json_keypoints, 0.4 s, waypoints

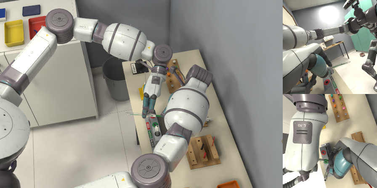R 744 91 914, -79 -29 -55, 37 48 -79, 0, tips 24 46 134, 27 68 136, 9 54 84. L 684 129 926, -40 -40 -83, 30 80 -52, 0, tips 21 -44 154, 25 -70 155, 9 -54 86. Base. Camera 416 -693 2241, 17 56 -81, 94 -34 -3
{"right": {"points": [838.1, 125.2, 979.9, 740.0, 85.7, 922.2, 747.5, 95.4, 906.4], "thumb": [24.0, 46.4, 133.6], "index": [27.3, 67.9, 135.8], "middle": [8.7, 54.2, 83.7]}, "left": {"points": [731.5, 176.9, 1025.0, 686.9, 137.5, 920.4, 680.9, 121.5, 930.8], "thumb": [21.3, -44.5, 153.8], "index": [24.5, -70.5, 155.3], "middle": [8.8, -54.2, 85.8]}, "base": [0.0, 0.0, 0.000]}

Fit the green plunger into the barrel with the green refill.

{"right": {"points": [832.6, 127.8, 979.7, 734.5, 88.4, 922.0, 741.9, 98.0, 906.2], "thumb": [24.0, 48.4, 132.6], "index": [28.3, 64.2, 133.9], "middle": [8.7, 54.2, 83.6]}, "left": {"points": [731.6, 176.9, 1024.9, 686.9, 137.5, 920.3, 681.0, 121.5, 930.8], "thumb": [22.2, -49.3, 152.4], "index": [25.2, -65.8, 154.0], "middle": [8.8, -54.2, 86.6]}, "base": [0.1, 0.0, 0.000]}
